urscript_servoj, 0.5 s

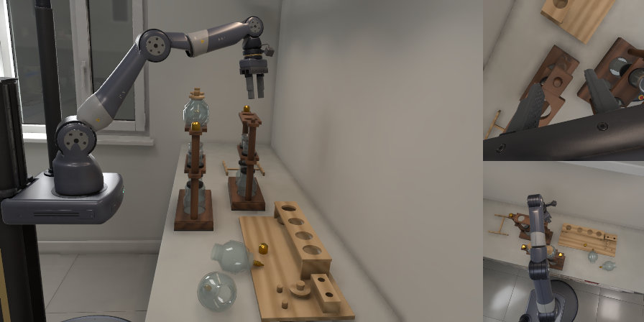R joints -17 45 27 -9 103 -125, 630 137 1263, 13 -12 -98, -65 -76 1, 52. Torso joints 574. Base. Camera 432 -1152 1399, 12 95 -28, 99 -11 5
servoj([-0.2917, 0.7813, 0.4761, -0.1537, 1.7905, -2.1776])
rq_move(134)
set_torso([0.574])
set_base([0.000, 0.000, 0.0000])

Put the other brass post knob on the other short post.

servoj([-0.2552, 0.7377, 0.6203, -0.1475, 1.6858, -2.1976])
